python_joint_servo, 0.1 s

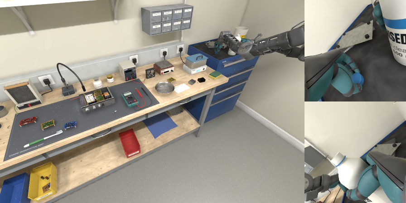R joints 5 24 -21 104 47 -19 62, 585 -91 831, 35 92 -17, 93 -36 0, 53, tips 16 16 124, 21 83 125, 4 85 125, -13 87 122. L joints 50 3 -43 56 36 -58 -6, 684 -1 731, 0 1 -100, -80 60 0, 24, tips 15 -27 124, 25 -66 125, 6 -66 125, -10 -41 59. Torso joints 493. Base. Camera -143 1365 1346, 62 -42 -66, -56 -83 -1
right.servo_j([0.084, 0.421, -0.363, 1.817, 0.819, -0.325, 1.079])
right.gripper.move(0.053)
right.move_thumb(0.016, 0.016, 0.124)
right.move_index(0.021, 0.083, 0.125)
right.move_middle(0.004, 0.085, 0.125)
right.move_ring(-0.013, 0.087, 0.122)
left.servo_j([0.864, 0.056, -0.754, 0.973, 0.629, -1.004, -0.102])
left.gripper.move(0.024)
left.move_thumb(0.015, -0.027, 0.124)
left.move_index(0.025, -0.066, 0.125)
left.move_middle(0.006, -0.066, 0.125)
left.move_ring(-0.010, -0.041, 0.059)
torso.move(0.493)
base.move(0.000, 0.000, 0.000)

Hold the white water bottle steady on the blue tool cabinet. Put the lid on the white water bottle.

right.servo_j([0.084, 0.420, -0.362, 1.817, 0.818, -0.325, 1.079])
right.gripper.move(0.038)
right.move_thumb(0.017, 0.043, 0.119)
right.move_index(0.020, 0.066, 0.123)
right.move_middle(0.004, 0.078, 0.123)
right.move_ring(-0.013, 0.084, 0.122)
left.servo_j([0.876, 0.067, -0.748, 1.026, 0.620, -1.055, -0.068])
left.gripper.move(0.010)
left.move_thumb(0.018, -0.060, 0.111)
left.move_index(0.022, -0.048, 0.119)
left.move_middle(0.005, -0.049, 0.118)
left.move_ring(-0.010, -0.042, 0.056)
